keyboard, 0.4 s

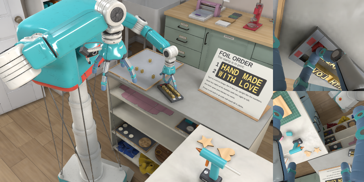R -71 466 696, 0 100 0, 37 0 93, 126, tips 0 -73 123, 72 0 123, 0 72 123, -72 0 123. L 208 946 1338, 1 100 -1, 90 0 44, 0, tips 0 4 123, 90 0 114, 0 -6 123, -91 0 112. Base. Camera 990, 0 61 79, 100 -1 0

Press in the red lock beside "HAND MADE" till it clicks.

L> f4 ring 3 0 2
